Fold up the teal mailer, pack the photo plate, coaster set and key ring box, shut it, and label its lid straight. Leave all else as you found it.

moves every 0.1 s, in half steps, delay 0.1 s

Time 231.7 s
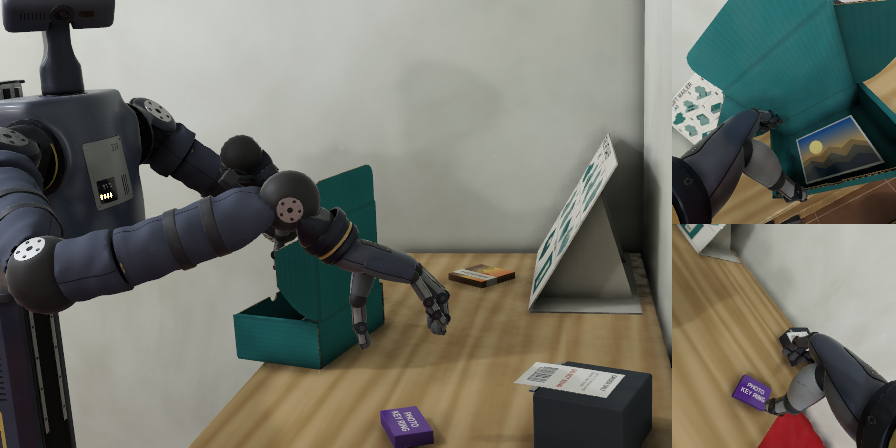C511 R514585518512599502598488517076t515501625i521592625m504592625r488593622l472594608e408558513 L485588627508600497405508531096t515515621i521392622m504390624r487390620l472392600e467585705

L546496608502484500500l500499499
L554494604502480498500
L573496590500476500500
L593498574500474502500l499497498
L608498560500472502500
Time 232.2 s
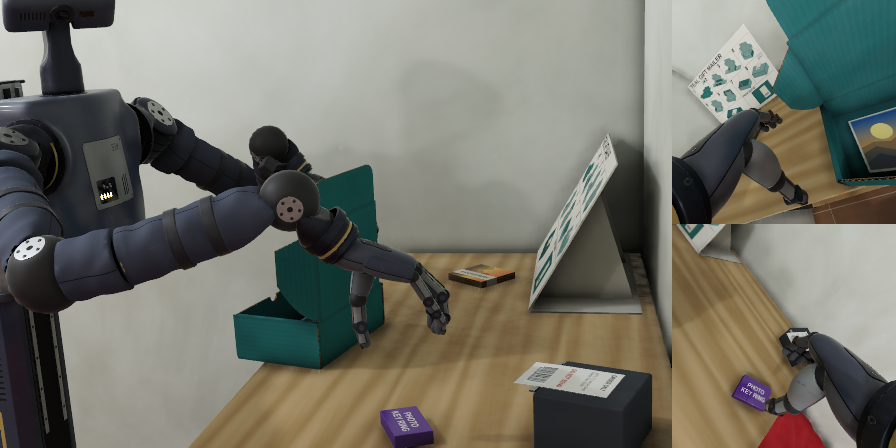C511 R514585519512599502598488517076t515501625i521592625m504592625r488593622l472594608e408558513 L499587656509600499402509515096t515516621i521390622m504390623r487390620l472393601e460579731

L615498552500468502500i500499499m500499499r500499499
L617500547500464502500l500499499
L617502547500464502500t500502499i500498499m500498499r500498499l500499499e532482473
L619504547500462502500l500498498e537480464
L619506547500458502500t500503499i500498499m500497499r500497499l500496497e540480454
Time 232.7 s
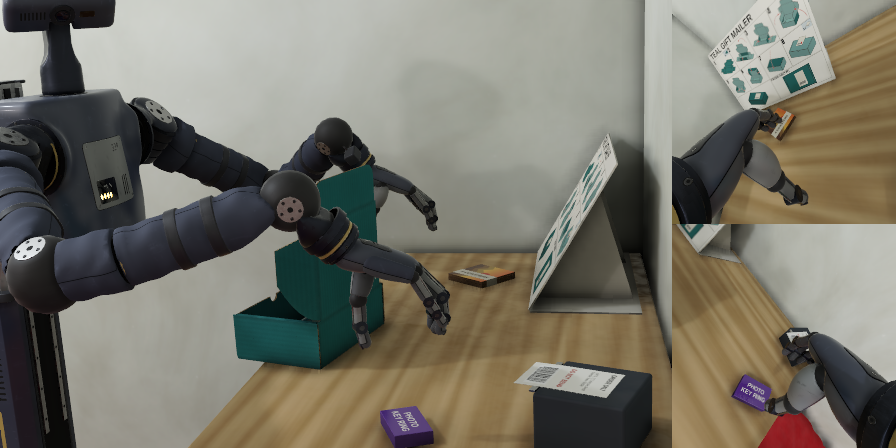C511 R514585518512599502598488517076t515501625i521592625m504592625r488593622l472594608e408558513 L530587671505600500401505485096t515517620i521389621m504389622r487388619l472392600e464574730

L619508545500458502500t500502499i500498499m500498499
L617508546500460502500t500502499i500498499m500498499r500498498
L608512542500462502500t500501499m500499499l499497498
L592520536500468500500t500499500i500501500m500501500r500501500l499499499
L554540519502480498500
